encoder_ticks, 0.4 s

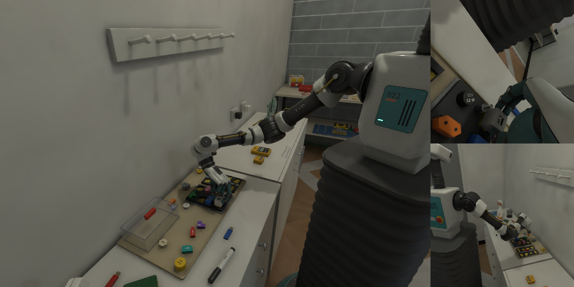R joints 12 42 78 81 -104 -130, 369 -397 877, 26 18 -95, -53 85 2, 25, tips 15 27 124, 24 68 125, 7 67 125, -10 43 56, -22 41 51. Torso joints 456. Base. Camera 743 207 1487, -46 -77 -45, -85 53 -3
2188,2523,2936,2972,865,573,25,15,27,124,24,68,125,7,67,125,-10,43,56,-22,41,51,456,0,0,2048

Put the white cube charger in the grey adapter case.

2194,2509,2914,2954,867,555,10,15,41,120,23,62,123,6,59,122,-10,43,56,-21,41,51,456,0,0,2048
